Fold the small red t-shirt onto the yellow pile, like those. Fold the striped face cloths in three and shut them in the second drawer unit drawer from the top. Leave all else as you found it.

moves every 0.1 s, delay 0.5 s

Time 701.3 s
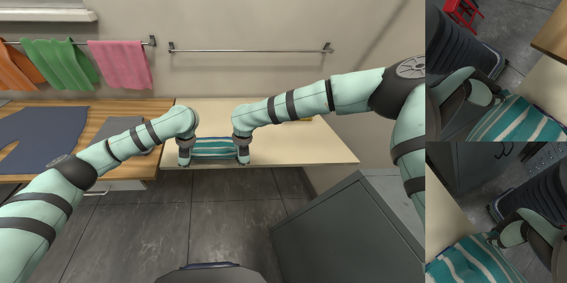C548 R529616330491589545517546413000t512530605i517540605m506539606e575526296 L478616328505588547509453588000t512470605i518460605m505461606e422575288 E497534

B502500500
B504500500
hold
hold
B501500500
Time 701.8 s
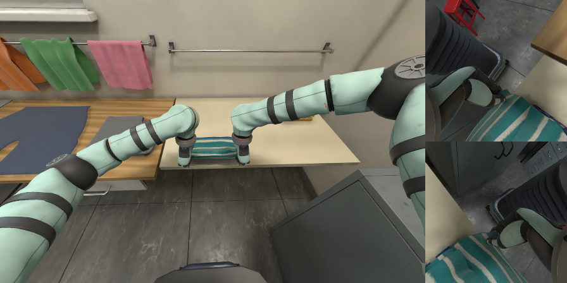C548 R529616330491589546517546413000t512530605i517540605m506539606e575526296 L478616328505588546509453588000t512470605i518460605m505461606e422575288 E497534

hold
B501500500
B501500500
B502500500
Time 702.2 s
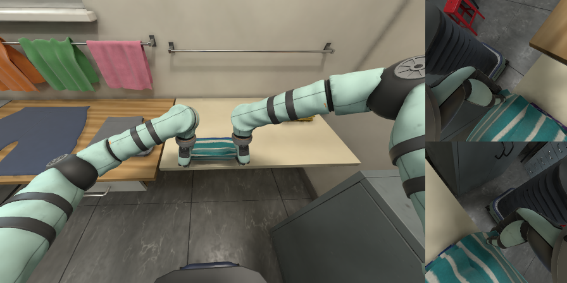C548 R529617330491589545517546413000t512530605i517540605m506539606e575526296 L478616328505589546509453588000t512470605i518460605m505461606e422574288 E497534

B503500500
hold
B502500500
B503500500
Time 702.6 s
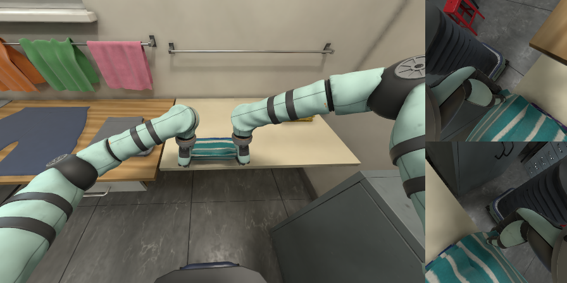C548 R529616330491589546517546413000t512530605i517540605m506539606e575526296 L478616328505588547509453588000t512470605i518460605m505461606e422575288 E497534

B504500500
B504500500
B504500500
B504500500
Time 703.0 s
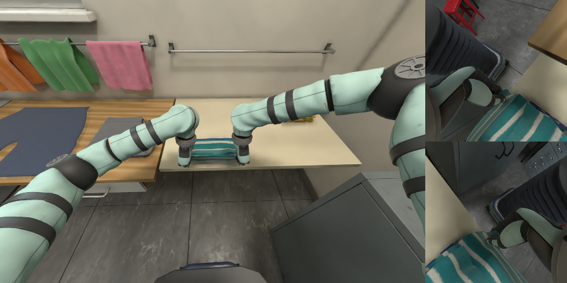C548 R529616330491589546517546413000t512530605i517540605m506539606e575526296 L478616328505588547509453588000t512470605i518460605m505461606e422575288 E497534

B504500500
B505500500
B505500500
B505500500
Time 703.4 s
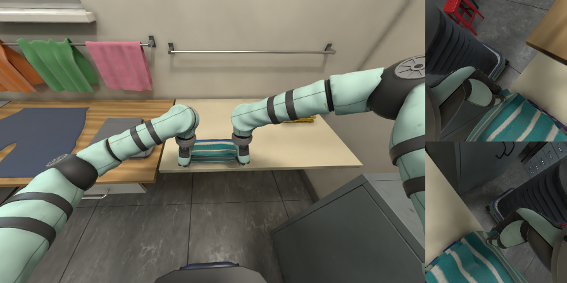C548 R529617330491589546517546413000t512530605i517540605m506539606e575526296 L478616328505588546509453588000t512470605i518460605m505461606e422575288 E497534

B505500500
B505500500
B505500500
B505500500
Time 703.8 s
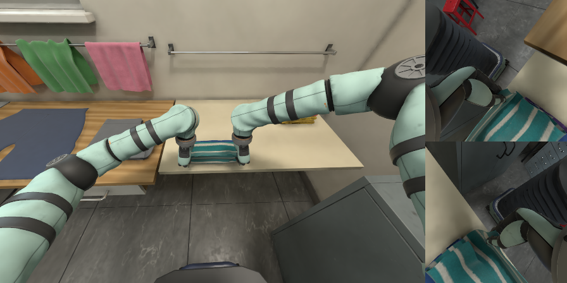C548 R529616330491589546517547413000t512530605i517540605m506539606e575526296 L478616328505588547509453588000t512470605i518460605m505461606e422575288 E497534

B506500500
B506500500
B505500500
B505500500
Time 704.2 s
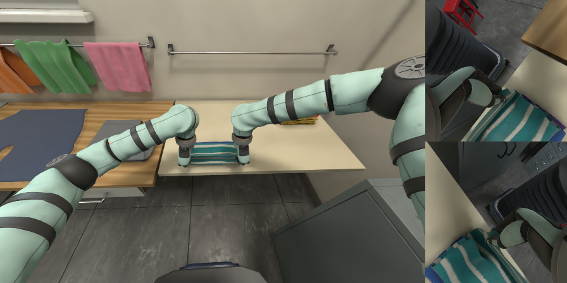C548 R529616330491589546517546413000t512530605i517540605m506539606e575526296 L478616328505588547509453588000t512470605i518460605m505461606e422575288 E497534

B505500500
B505500500
B505500500
B505500500
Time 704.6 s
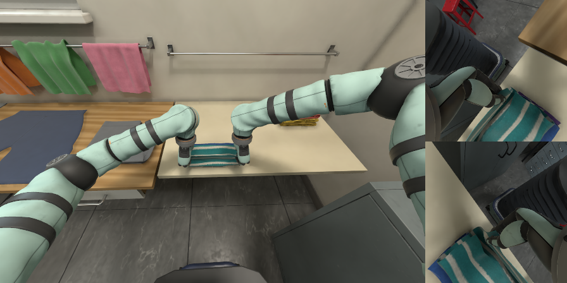C548 R529617330491589546517546413000t512530605i517540605m506539606e575526296 L478616328505588546509453588000t512470605i518460605m505461606e422575288 E497534

B505500500
B505500500
B505500500
B504500500
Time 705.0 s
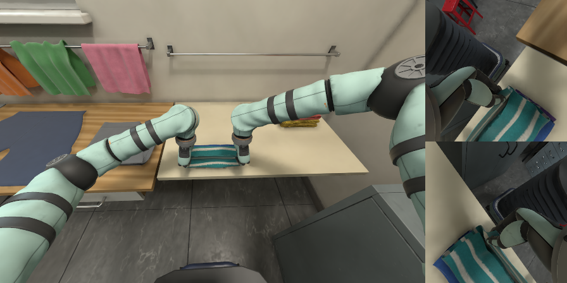C548 R529616330491589546517547413000t512530605i517540605m506539606e575526296 L478616328505588547509453588000t512470605i518460605m505461606e422575288 E497534

B504500500
B504500500
B503500500
B503500500
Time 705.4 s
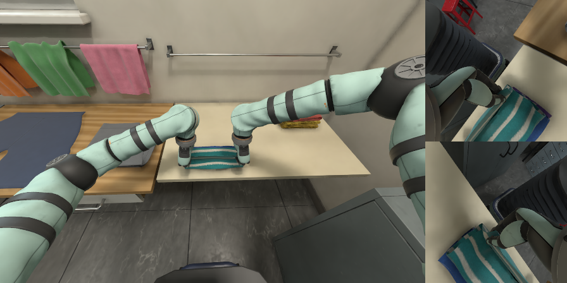C548 R529616330491589546517546413000t512530605i517540605m506539606e575526296 L478616328505588547509453588000t512470605i518460605m505461606e422575288 E497534

B503500500
hold
B502500500
hold
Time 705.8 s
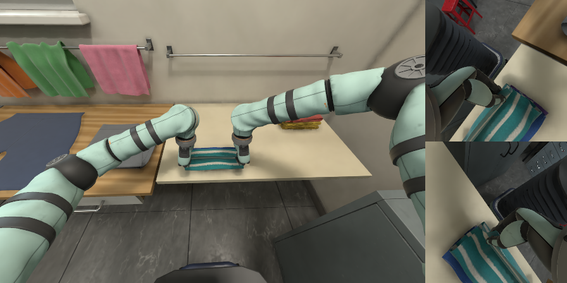C548 R529616330491589546517546413000t512530605i517540605m506539606e575526296 L478616328505588547509453588000t512470605i518460605m505461606e422575288 E497534

B502500500
hold
hold
hold
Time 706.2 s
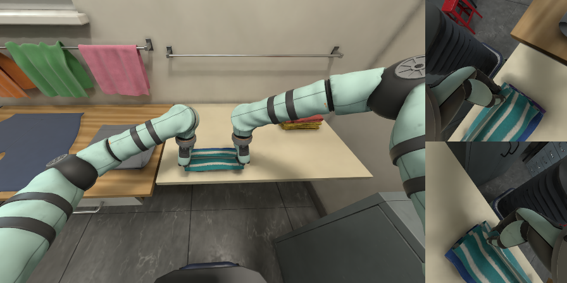C548 R529616330491589546517546413000t512530605i517540605m506539606e575526296 L478616328505588547509453588000t512470605i518460605m505461606e422575288 E497534

B501500500
B504500500
B505500500
hold
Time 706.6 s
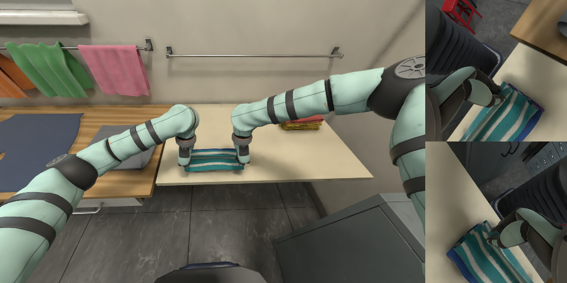C548 R529617330491589546517546413000t512530605i517540605m506539606e575526296 L478616328505588546509453588000t512470605i518460605m505461606e422575288 E497534

hold
hold
hold
hold
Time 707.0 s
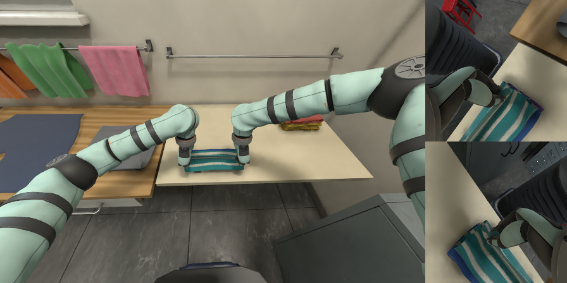C548 R529616330491589546517547413000t512530605i517540605m506539606e575526297 L478616328505588547509453588000t512470605i518460605m505461606e422575289 E497534

hold
hold
hold
hold
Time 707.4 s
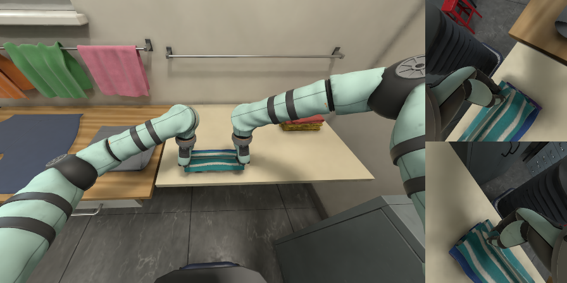C548 R529616330491588546517547413000t512530605i517540605m506539606e575526297 L478616328505588547509453588000t512470605i518460605m505461606e422575289 E497534

R500498500498500500500 L500498500498500500500
R500499502496500499500 L500499502496500500500
R501500504494500498500 L500500504494500501500
R500499504492500498500 L499500505492500501500
